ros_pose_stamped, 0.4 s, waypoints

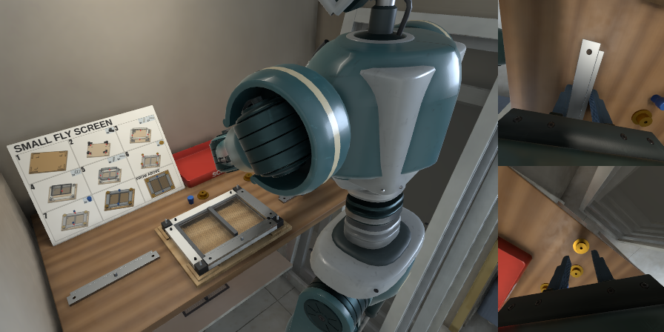R 456 -298 892, 0 0 -100, -73 -69 0, 39. L 298 -179 833, 0 1 -100, 99 -13 0, 33. Base. Camera -208 524 1479, 61 -58 -54, -71 -71 -4
right_pose: {position: {x: 0.4562, y: -0.2977, z: 0.8916}, orientation: {x: -0.918, y: 0.397, z: -0.001, w: 0.001}}
right_gripper: {position: 0.0388}
left_pose: {position: {x: 0.2977, y: -0.1786, z: 0.8334}, orientation: {x: -0.750, y: -0.661, z: -0.003, w: 0.003}}
left_gripper: {position: 0.0328}
base: {forward: 0.0000, left: 0.0000, turn_left: 0.000}

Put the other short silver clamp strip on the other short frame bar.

left_pose: {position: {x: 0.3015, y: -0.1542, z: 0.9040}, orientation: {x: -0.780, y: -0.625, z: -0.002, w: 0.001}}
left_gripper: {position: 0.0229}
